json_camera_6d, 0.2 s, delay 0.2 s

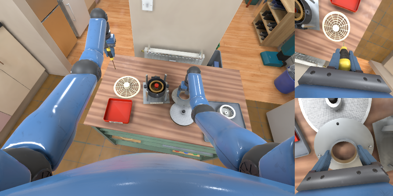R 270 -18 969, -2 60 80, -98 -15 9, 83. L -227 -272 820, 0 49 87, -100 0 0, 27. Base. Head -1 61. Camera 873, 0 -49 -87
{"right": {"position": [0.270, -0.018, 0.969], "rotation": [-0.173, 0.786, -0.593, -0.985, -0.152, 0.085], "gripper": 0.083}, "left": {"position": [-0.227, -0.272, 0.820], "rotation": [0.005, 0.873, -0.487, -1.000, 0.005, -0.002], "gripper": 0.027}, "base": [0.000, 0.000, 0.000], "head": [-0.019, 1.061]}

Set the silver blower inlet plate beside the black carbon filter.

{"right": {"position": [0.270, -0.014, 0.977], "rotation": [-0.172, 0.788, -0.591, -0.985, -0.152, 0.085], "gripper": 0.073}, "left": {"position": [-0.228, -0.271, 0.819], "rotation": [0.005, 0.873, -0.487, -1.000, 0.005, -0.001], "gripper": 0.000}, "base": [0.000, 0.000, 0.000], "head": [-0.018, 1.060]}
